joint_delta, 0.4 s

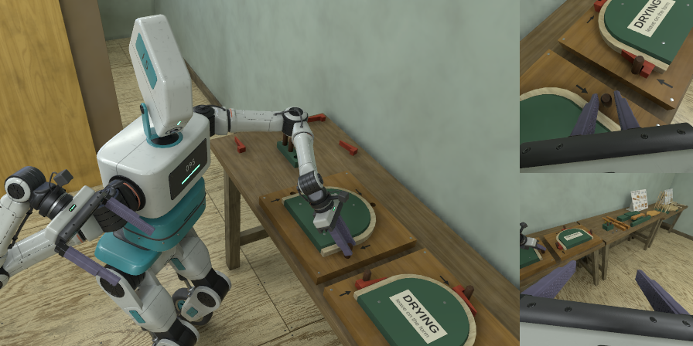R joints 113 125 -35 135 -54 89 22, 242 -387 403, 86 11 -50, 8 -99 -8, 128. L joints 88 34 -94 97 -126 73 72, 619 146 80, 57 3 -82, 4 -100 -1, 33. Torso joints 302. Base. Camera 744 -891 1157, -31 72 -62, 91 41 3

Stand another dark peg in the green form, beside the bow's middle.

R501501499501500500500500 L513507509515513517499500 B500500500
